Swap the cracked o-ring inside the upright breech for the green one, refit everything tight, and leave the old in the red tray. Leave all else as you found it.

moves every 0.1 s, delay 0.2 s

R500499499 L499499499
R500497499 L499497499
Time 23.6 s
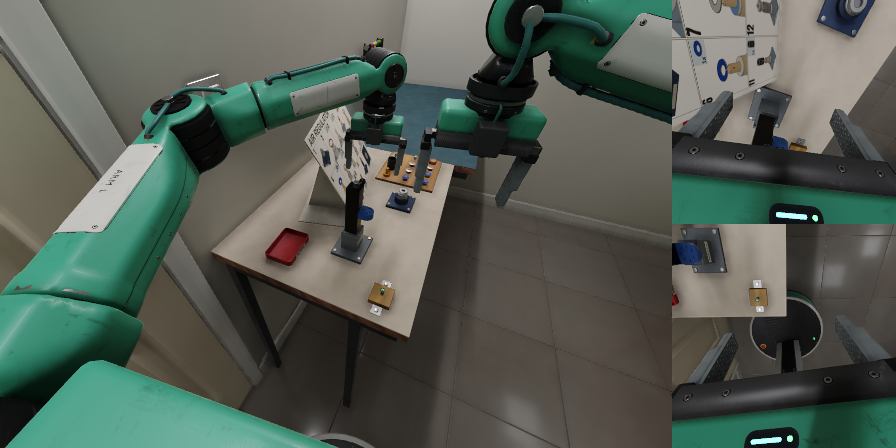C542 R547560330500600499596500473110e626526286 L522585390500600500596500474110e440543346

R499491499e499493501 L500491499e503493500
R499483499e499485501 L500483499e503485500
R499476498e499481501 L499476498e503480500
R500477498e499482501 L499476498e503482500
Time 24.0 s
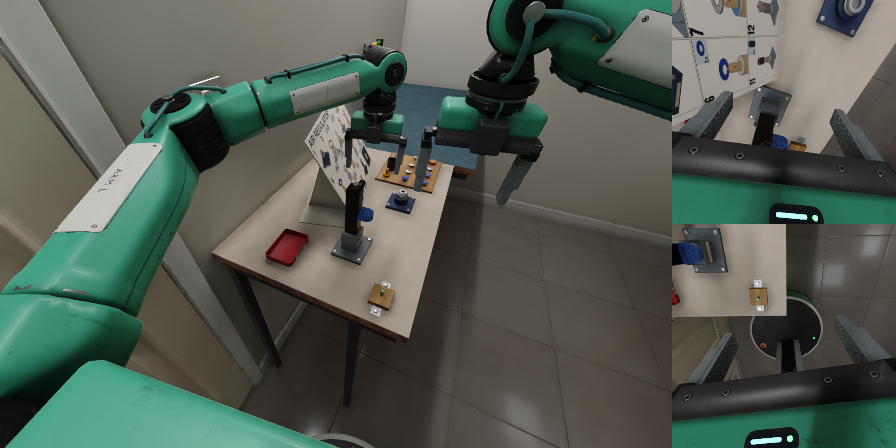C542 R547560330500600499596500473110e625525285 L522584390500600500596500474110e440542346

R500479499e499482501 L500479499e503483500
R500482499e500483502 L500482499e503483500
R499479499e499481502 L500478499e503480500
R499478499e499480501 L499477499e503480500
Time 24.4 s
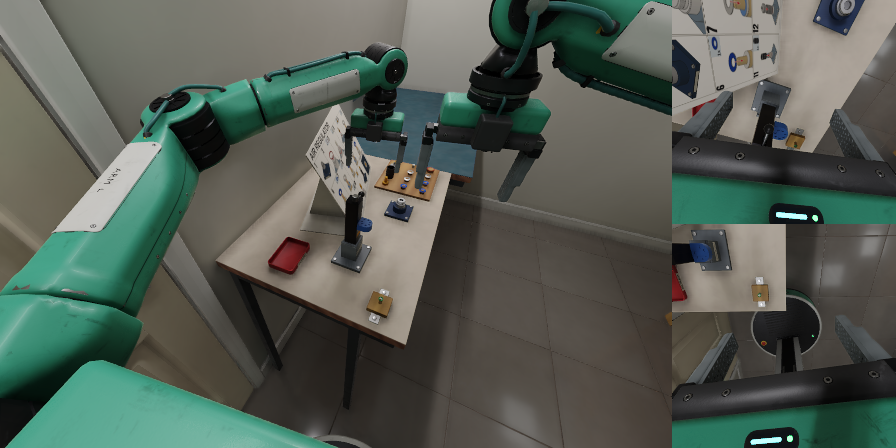C542 R547559330500600499596500473110e625525285 L522583390500600500596500474110e441542346

R499480498e499482501 L499480498e503483500
R500482498e500484501 L499482499e503484500
R500483499e500485502 L500483499e503484500
R500488499e501487502 L500488499e502486501
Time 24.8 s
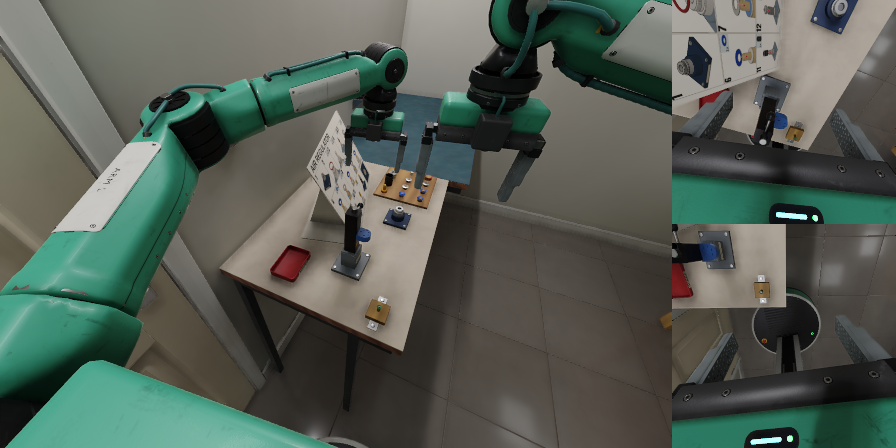C542 R547558330500600499596500473110e625525285 L522583390500600500596500474110e441543346

hold
hold
hold
hold
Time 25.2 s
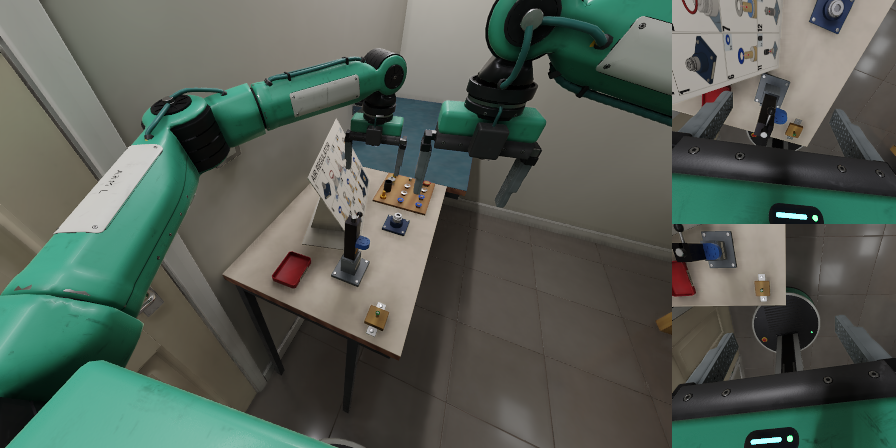C542 R547561330500600499596500473110e626526286 L522585390500600500596500474110e440543347

R499498499
B500499501
B499494505
B499486513
B499477522
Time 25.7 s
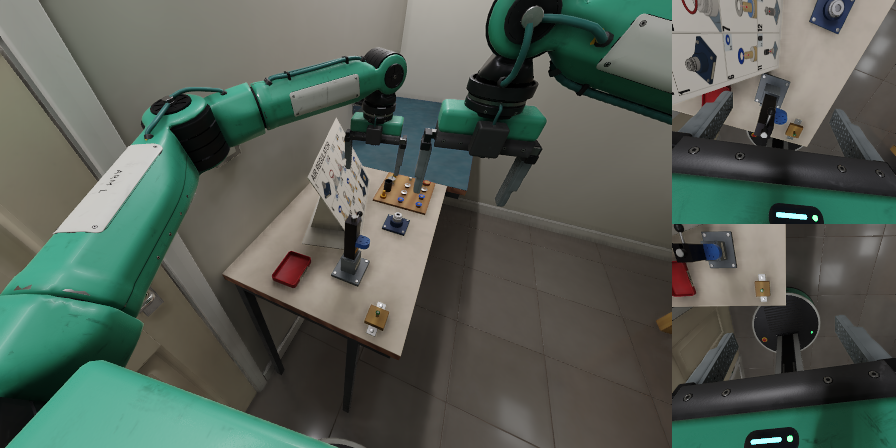C542 R547560330500600499596500473110e626526285 L522585390500600500596500474110e440543346

B498468529
B497460537
B497453543
B498446549
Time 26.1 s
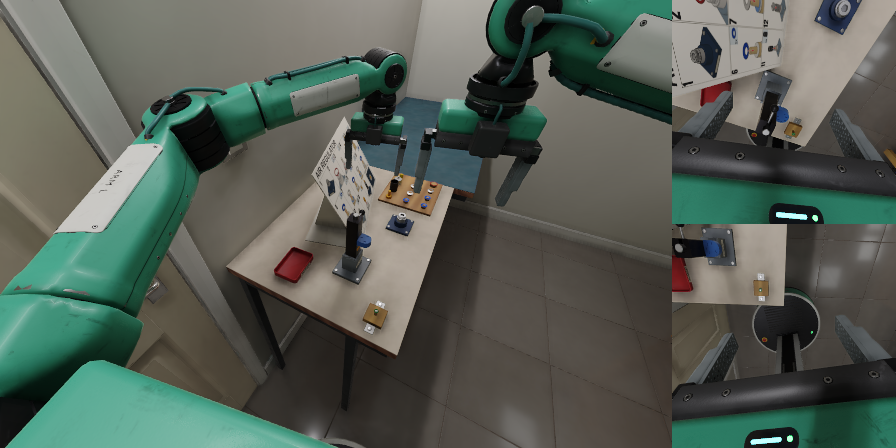C542 R547560330500600499596500473110e627526285 L522585390501600500596499474110e441543346

B498442554
B498438558
B497434561
B497432562
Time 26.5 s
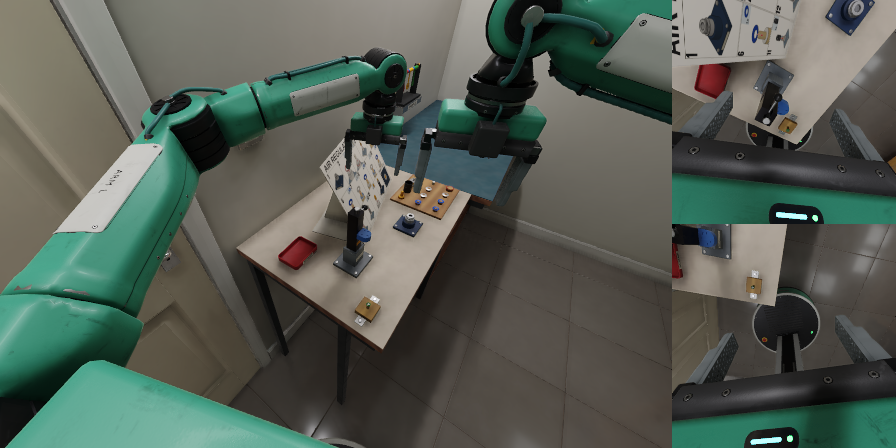C542 R547560330500600499596500473110e626526286 L522585390500600500596500474110e441543347

B498430564
B498432563
B497434562
B497436560
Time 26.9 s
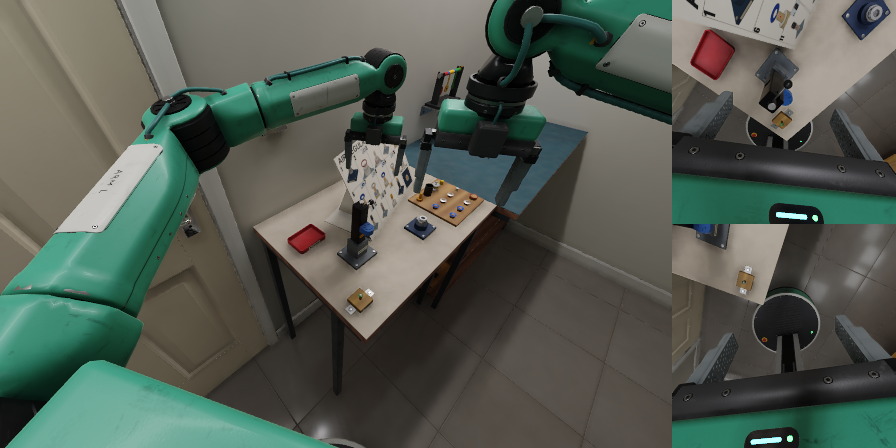C542 R547560330500600499596500473110e626526286 L522585390500600500596500474110e440543347

B498440555
B498444551
B498451546
B498459539
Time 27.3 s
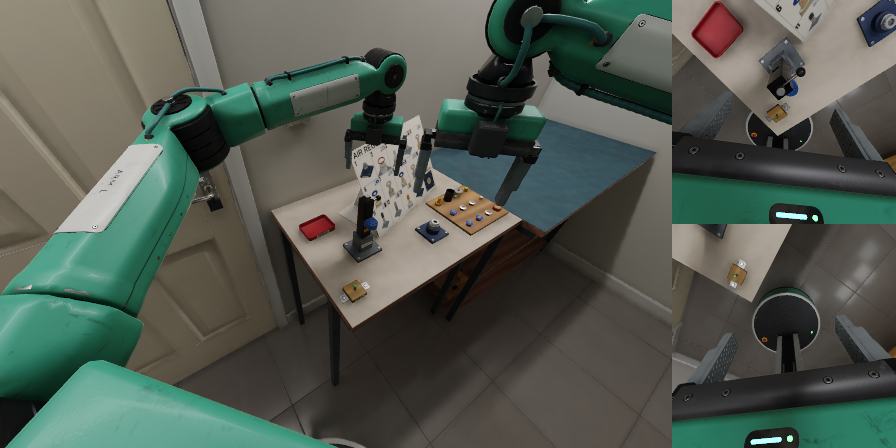C542 R547560330500600499596500473110e626526286 L522585390500600500596500474110e440543347

B498465532
B498473525
B498482517
B499491508
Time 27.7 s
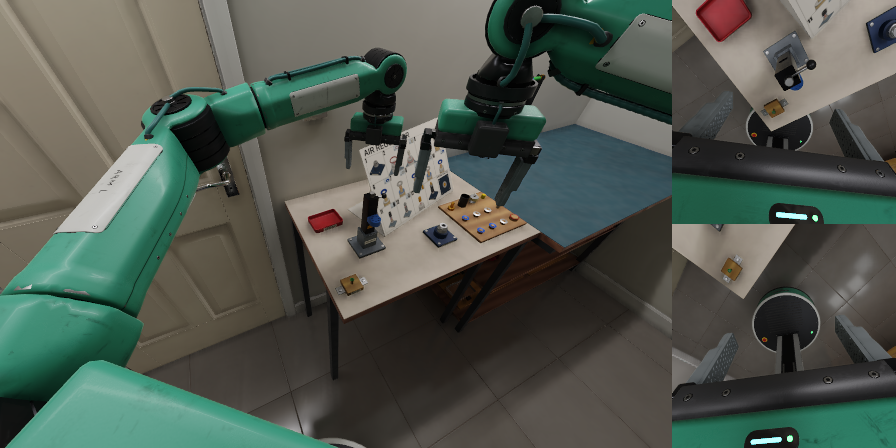C542 R547560330499600499596500473110e626526286 L522585390500600500596500474110e440543346

hold
hold
hold
hold
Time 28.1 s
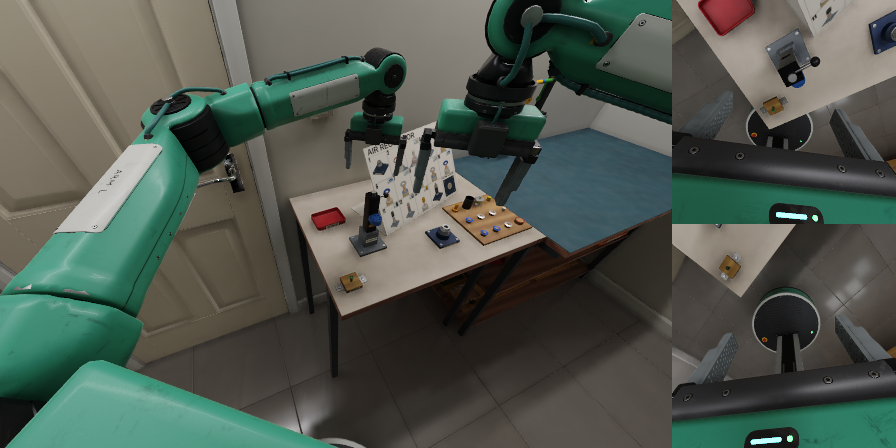C542 R547560330500600499596500473110e625526286 L522585390500600500596500474110e440543347

hold
L494500494
R499499500500500500497 L485501490
R496499506500503500500 L475502485
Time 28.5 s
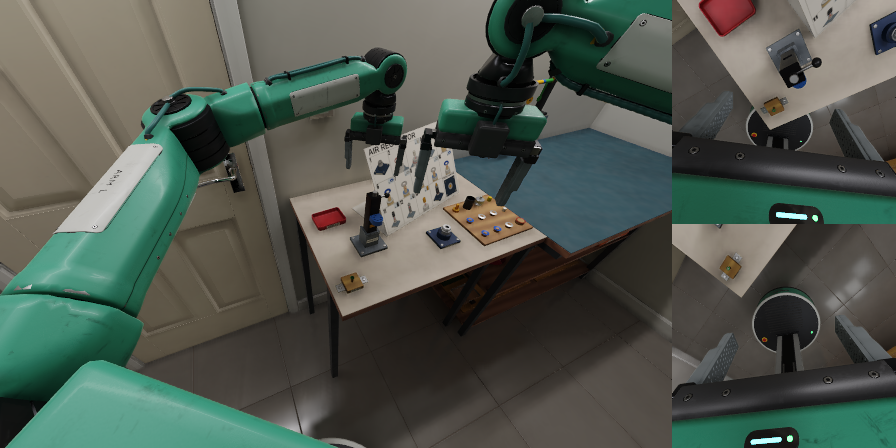C542 R547560330500600499596500473110e626526285 L522585390500600500596500474110e440543346

R493500515500507500492 L468503480
R489501529500513500500 L462504476
R485502541500517500491 L460505473e455504492
R483505547501520499500 L458505473
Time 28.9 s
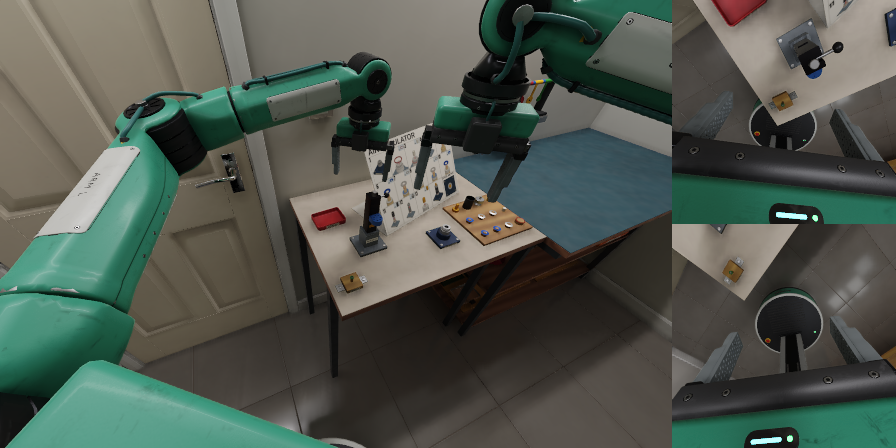C542 R546560334499600499595500468099e624526287 L513586384500600500596500474110e428545346

R483507550501521499492 L458505472
R483509551501522500500 L458505471
R483511551501522500491 L459505472
R484515549501521500500 L463504474
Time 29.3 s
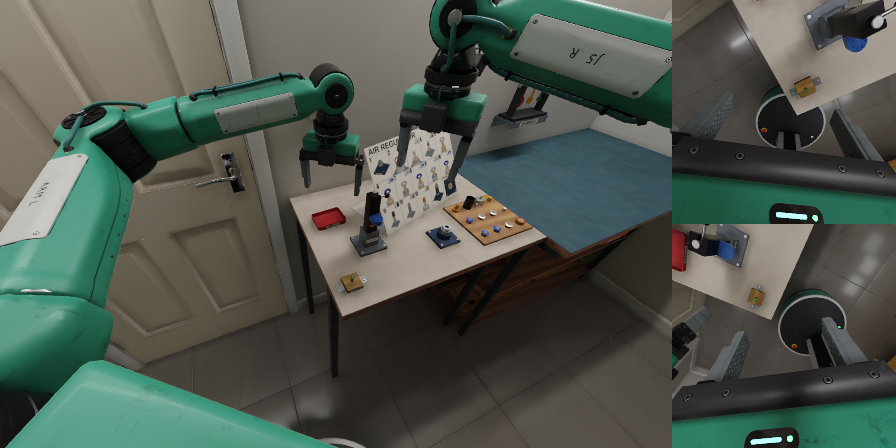C542 R538563357500600499579499439082e606526299 L493589370501600500596500474110e403547339

R485519547501520500493 L468503477e467502483
R486524545501519500500 L476502482
R487530542502518500496 L484501488
R490537534502515500500 L492501493
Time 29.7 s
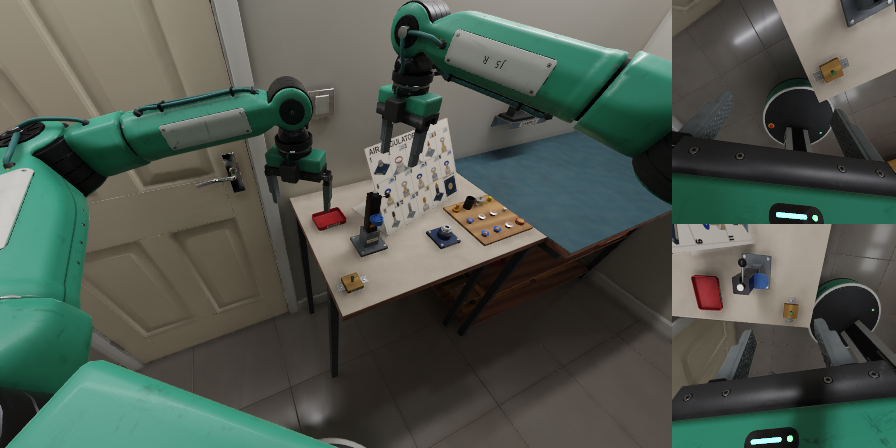C542 R531571378500600499557499418066e587530308 L477591360501600500596499474110e388549331

R494539524501510500500
R497532512501506500500
R499521503
R501509499 L501498498
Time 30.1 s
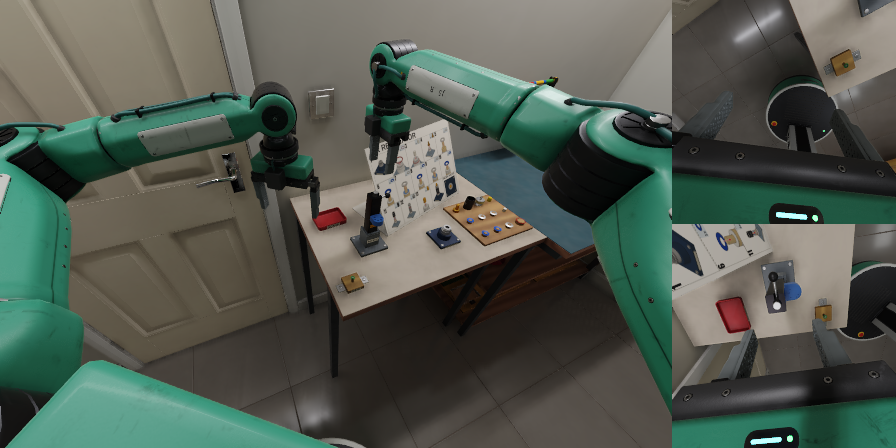C542 R527587392500600499539499408062e576539312 L474592358500600500596500474110e386549330

hold
hold
hold
hold
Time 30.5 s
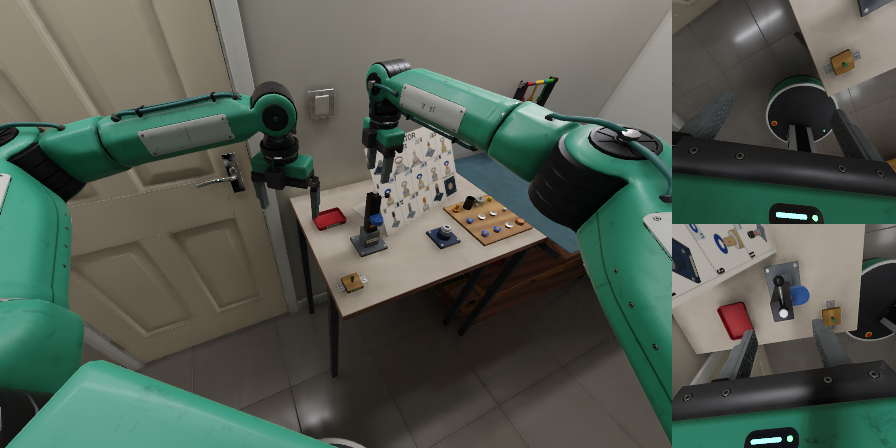C542 R527591392501600500538500408062e576541313 L474592358500600500596500474110e386549330

hold
R501499497 L501498498
R502498496 L502498497
hold
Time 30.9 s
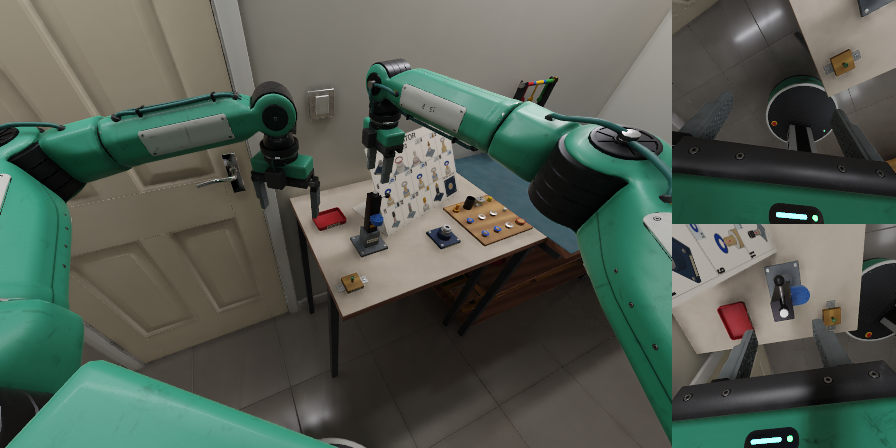C542 R527591392501600500538500408062e576541313 L474592358500600500596500474110e386549330

hold
hold
R500504498
R500511499500500500491
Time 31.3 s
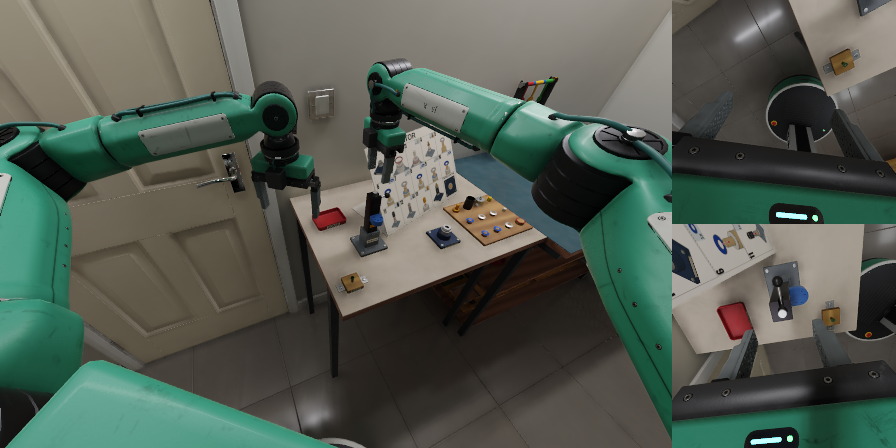C542 R527590392500600500538500408062e577540313 L474592358500600500596500474110e386549330

R500519500
R499525500500500501495
R499529500
R500530499
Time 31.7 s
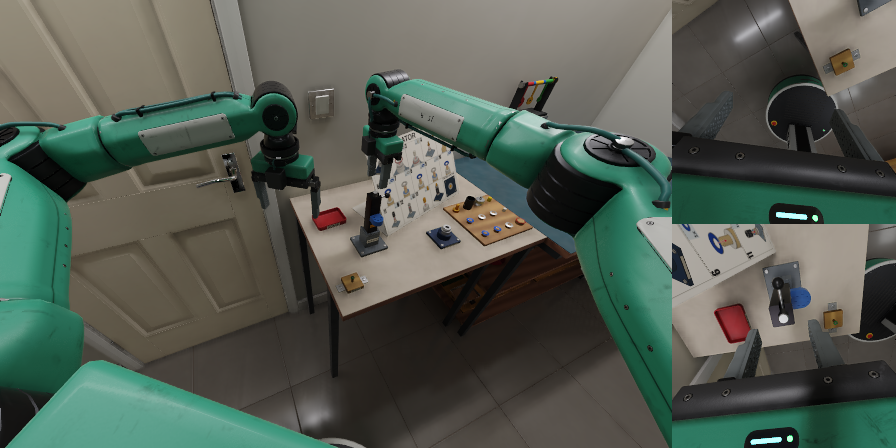C542 R526599392500600500538500408051e577545313 L474592358500600500596500474110e386549330

R500530499
R501528498
R501521498
R501513499
